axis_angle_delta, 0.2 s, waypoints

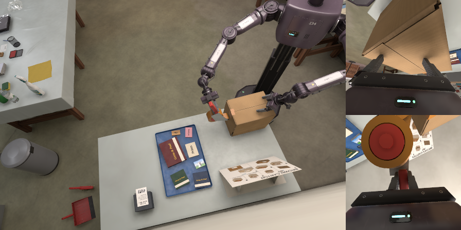R 769 -313 341, 62 69 -36, -59 72 37, 22. L 548 -51 249, -3 -58 -81, 100 -5 0, 109. Base. Camera 1377 -203 1492, -36 -28 -89, -43 90 -10

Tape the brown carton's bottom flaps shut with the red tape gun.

right position: -1.1 1.2 0.0; rotation: 0.90 -0.06 0.42 0.1; gripper: 0.0
left position: 0.0 0.1 -0.7; rotation: 0.99 0.03 0.13 0.4; gripper: 11.0
base: 0.0 0.0 0.0
